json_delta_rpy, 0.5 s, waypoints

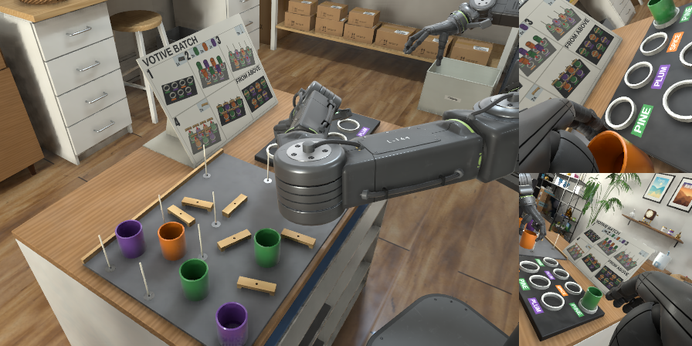R 520 -256 187, -3 44 -90, 59 73 34, 81, tips 13 -10 103, 18 89 104, 3 90 105, -11 90 102, -24 88 86. L 471 268 94, -1 0 -100, -99 16 1, 46, tips 12 -8 105, 20 -66 105, 5 -66 105, -8 -35 47, -18 -34 43. Base. Camera -129 807 662, 63 -46 -62, -59 -81 1

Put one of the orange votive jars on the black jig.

{"right": {"position": {"x": -0.5, "y": -0.8, "z": 0.2}, "index": {"index_x": 0.1, "index_y": 0.0, "index_z": 0.0}}, "left": {"position": {"x": 85.7, "y": -103.6, "z": 1.3}, "rotation": {"roll": 0.0, "pitch": -0.5, "yaw": -0.5}, "grip": 0.38, "thumb": {"thumb_x": 1.6, "thumb_y": -15.2, "thumb_z": -1.3}, "index": {"index_x": -0.8, "index_y": 8.5, "index_z": -1.5}, "middle": {"middle_x": -0.1, "middle_y": 7.4, "middle_z": -1.8}, "ring": {"ring_x": -0.5, "ring_y": -0.6, "ring_z": -0.6}, "little": {"little_x": 0.3, "little_y": 0.0, "little_z": 0.0}}, "base": {"forward": -0.1, "left": 0.1, "turn_left": 0.0}}
